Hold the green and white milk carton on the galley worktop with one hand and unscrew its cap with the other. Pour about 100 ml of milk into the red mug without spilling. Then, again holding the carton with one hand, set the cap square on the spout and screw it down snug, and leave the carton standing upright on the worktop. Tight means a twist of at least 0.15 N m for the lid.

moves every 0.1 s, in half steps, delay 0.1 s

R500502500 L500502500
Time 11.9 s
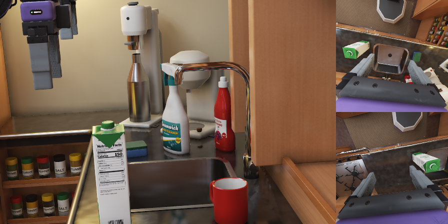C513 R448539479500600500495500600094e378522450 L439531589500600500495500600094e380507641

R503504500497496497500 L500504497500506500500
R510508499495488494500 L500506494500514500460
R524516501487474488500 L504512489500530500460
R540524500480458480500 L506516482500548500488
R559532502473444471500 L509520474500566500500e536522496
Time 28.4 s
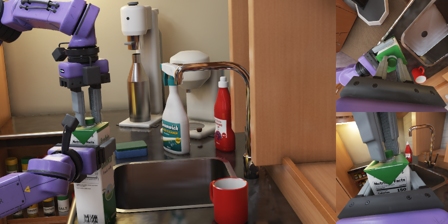C513 R456586546529500596596500471072e379589436 L454573540500600500578500562026e396521601

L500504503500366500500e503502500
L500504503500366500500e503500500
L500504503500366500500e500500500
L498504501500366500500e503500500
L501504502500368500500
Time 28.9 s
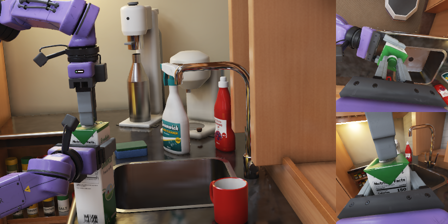C513 R456586546529500596596500471072e379589436 L454573540500600500495500600026e396520600

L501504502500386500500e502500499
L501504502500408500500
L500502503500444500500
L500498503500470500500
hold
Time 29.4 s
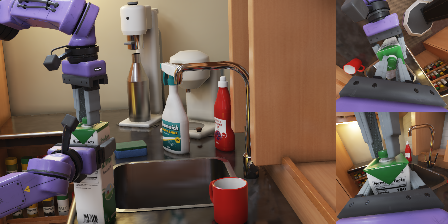C513 R456586546529500596596500471072e379589436 L454573540500600500427500569026e395520600

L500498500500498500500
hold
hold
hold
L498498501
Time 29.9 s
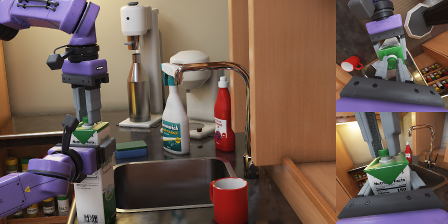C513 R456586546529500596596500471072e379589436 L454572540500600500424500566026e395520600

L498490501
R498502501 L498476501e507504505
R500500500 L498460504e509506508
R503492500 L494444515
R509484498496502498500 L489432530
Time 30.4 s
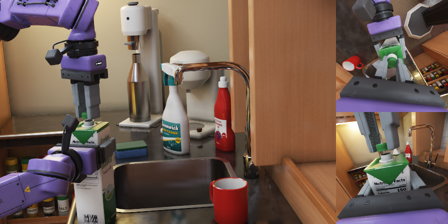C513 R456586546529500596596500471072e379589436 L454570540500600500425500566026e396520600

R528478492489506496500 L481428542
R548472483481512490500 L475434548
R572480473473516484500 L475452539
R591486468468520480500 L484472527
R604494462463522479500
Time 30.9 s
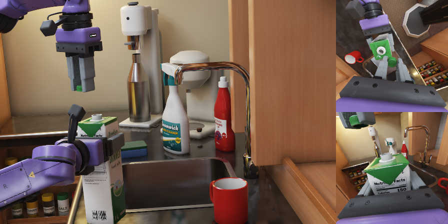C513 R463583544534507594594494466072e382584436 L451555547501600500425501566026e392515606

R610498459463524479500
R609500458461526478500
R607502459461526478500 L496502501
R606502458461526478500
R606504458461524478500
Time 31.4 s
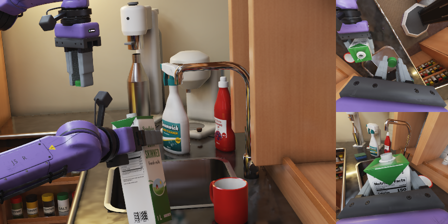C513 R483583537549523584586473457072e391576439 L450554548500600500425500566026e392514607

R607506456459524477500
R607506456459524477500
R607506456459524477500
R604504456459524477500
R604502456459524477500
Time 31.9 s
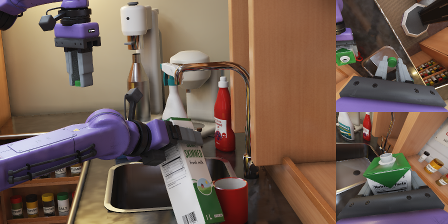C513 R507585528567536565572447455072e400570446 L450554548500600500425500566026e391514607

R604500456458526478500
R603498457459524477500
R597498460461522478500
R578498465466518482500
R557494475474514485500
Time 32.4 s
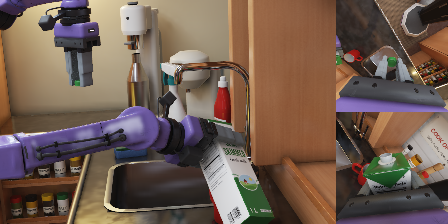C513 R529587520582539543555426462071e410566457 L450554548500600500425500566026e391514607

R530496485482510491500
R513494494
hold
hold
R496496501
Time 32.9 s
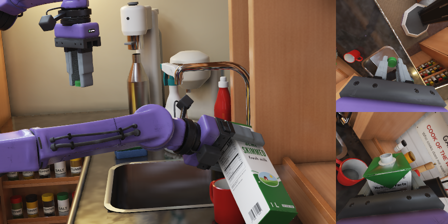C513 R537587516586538533549420466072e413565462 L450554548500600500425500566026e391514607

R496496501493500498500
hold
hold
hold
R496494501495500497500
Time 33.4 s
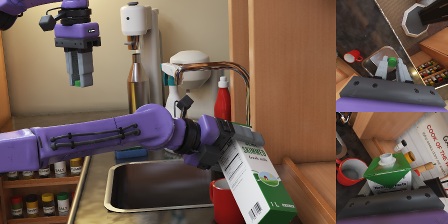C513 R537587516586539533549419466072e413565462 L450554548500600500425500566026e391514607

hold
L494500502
L491500502
hold
hold
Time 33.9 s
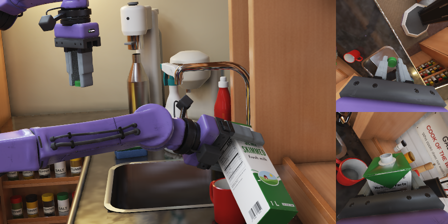C513 R537587516587538533548419467072e413565462 L450554548500600500425500566026e391514607

hold
hold
R497498500493500495500
R498500501492500494500
R500504500491502492500
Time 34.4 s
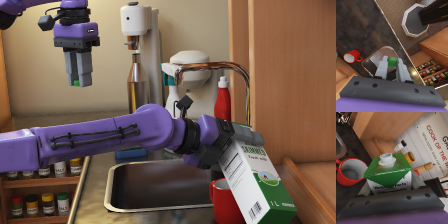C513 R537587516587538532548419467072e413565462 L450554548500600500425500566026e391513608

R501508502489504491500
R503514500488506486500
R503518503486506483500
R504520502483506480500
R504522505482506479500
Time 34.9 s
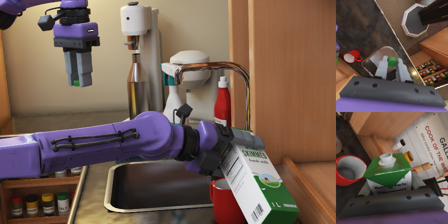C513 R538590516590534528542414470072e413568463 L450554548500600500425500566026e391513608

R503522503479506478500
R503522503479506481500
R501518502479504484500
R500514500478502487500
R497510500478500490500
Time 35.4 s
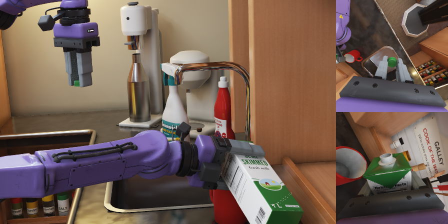C513 R539595517594525522530407477072e414576464 L450554548500600500425500566026e391513608

R497508500479500491500
R497504500482500494500 L496500501
hold
R497498500490500498500
R496496501
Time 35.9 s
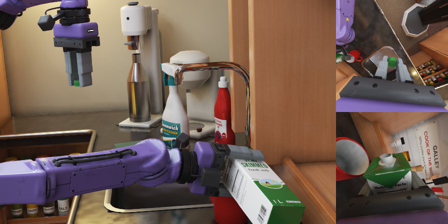C513 R540598517596522519525404488072e414578465 L450554548500600500425500566026e391513607

hold
hold
hold
hold
hold
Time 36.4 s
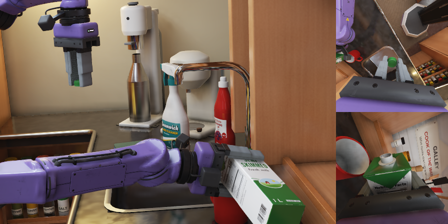C513 R540598517596522519525404489072e414577465 L450554548500600500425500566026e391513607

R496494501
hold
hold
hold
R496496501495500497500
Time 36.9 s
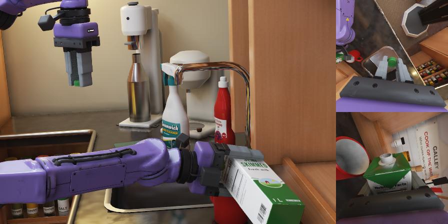C513 R540598517596522519525404489072e414577465 L450554548500600500425500566026e391513607

R497496500492500496500
R497496500489500496500
R497494500489500496500e500502500
R496494501488500495500
R496494501489500496500
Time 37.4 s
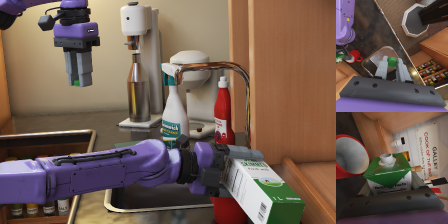C513 R540598516596522518524403491072e414578465 L450554548500600500425500566026e391513607

hold
hold
hold
hold
hold
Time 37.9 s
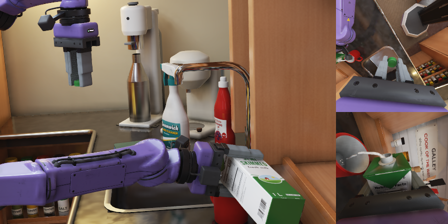C513 R540597516596522517523403495072e414578465 L450554548500600500425500566026e391514607

R496496501493500498500
hold
R497494503492500496500
hold
hold
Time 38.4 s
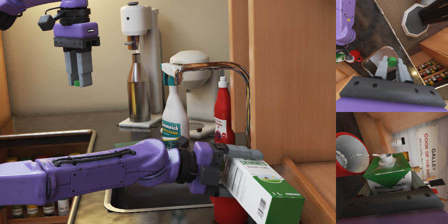C513 R540597516596521517522403496072e414578465 L450554548500600500425500566026e391514607

R496496501
hold
hold
hold
hold
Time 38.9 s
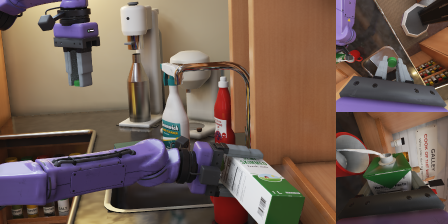C513 R540597517596521517522403497072e414578465 L450554548500600500425500566026e391514607

hold
hold
R497496500493500498500
hold
hold
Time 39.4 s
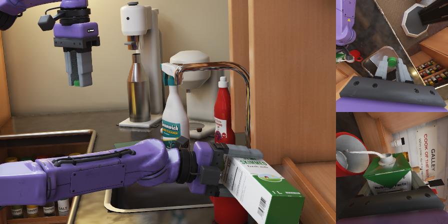C513 R540597517596521517522402497072e414578465 L450554548500600500425500566026e391514607

R496494501493500498500
hold
hold
hold
hold
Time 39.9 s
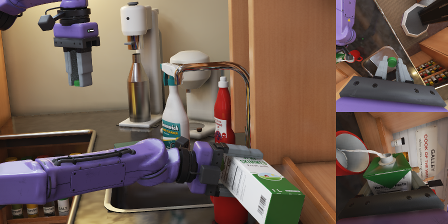C513 R540597516596521516522402498072e414578465 L450554548500600500425500566026e391514607

hold
hold
R497494503495500497500
hold
hold
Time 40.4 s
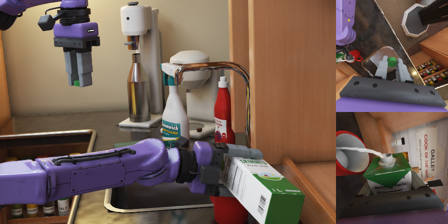C513 R540597516596521516522402499072e414578465 L450554548500600500425500566026e391514607

R496496501
R496496501494500500500
hold
R497496500
hold
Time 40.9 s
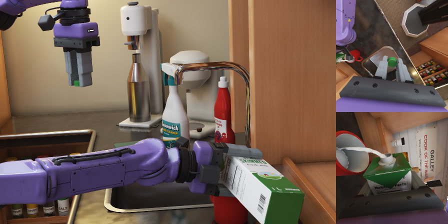C513 R540597517596521516521402499072e414578465 L450554548500600500425500566026e391514607

hold
hold
hold
hold
hold
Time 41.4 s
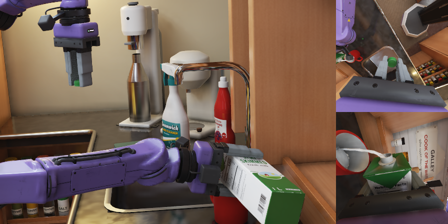C513 R540597516596521516522402500072e414578465 L450554548500600500425500566026e391514607

R496494501495500497500
hold
hold
hold
hold
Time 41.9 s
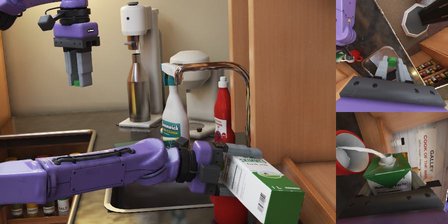C513 R540597517597521516521402500072e414578465 L450554548500600500425500566026e391514607

hold
hold
hold
hold
hold
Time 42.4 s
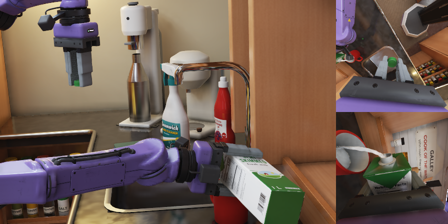C513 R540597516597521516521402500072e414578465 L450554548500600500425500566026e391514607

R498496501493500498500
hold
hold
R496496501
hold
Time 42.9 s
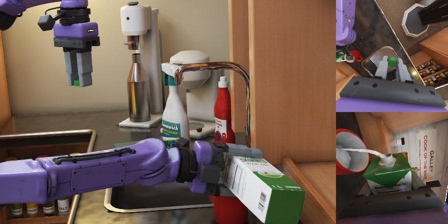C513 R540597516597521516521402502072e414578466 L450554548500600500425500566026e391514607

hold
hold
hold
hold
hold
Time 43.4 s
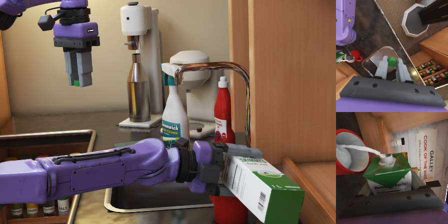C513 R540597516597521516521402502072e414578465 L450554548500600500425500566026e391514607

R496494501
hold
hold
hold
hold
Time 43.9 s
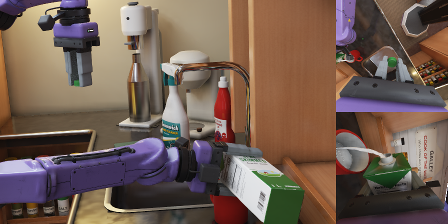C513 R540597516597521516521402502072e414578465 L450554548500600500425500566026e391514607

hold
hold
R498496501495500497500
hold
hold
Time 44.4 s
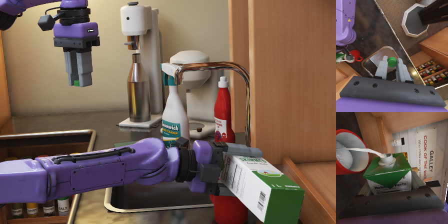C513 R540597516597521516520402502072e414578465 L450554548500600500425500566026e391514607

R496496501
R496498501500500500500
R496500501507500502500
R496502501517500504500
R496500501524500506500
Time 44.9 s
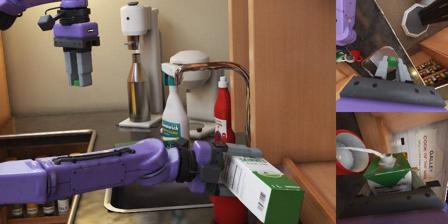C513 R540597517597520516521402500072e414578465 L450554548500600500425500566026e391514607

R497496503528500508500
R497490503525500508500
R497490503515500506500
hold
hold
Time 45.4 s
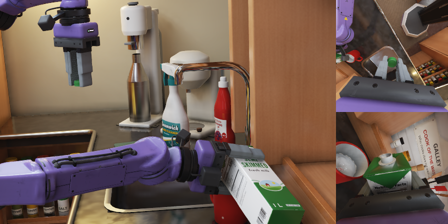C513 R540597517595523520527406481072e414578465 L450554548500600500425500566026e391514607

R496496501
hold
hold
hold
hold
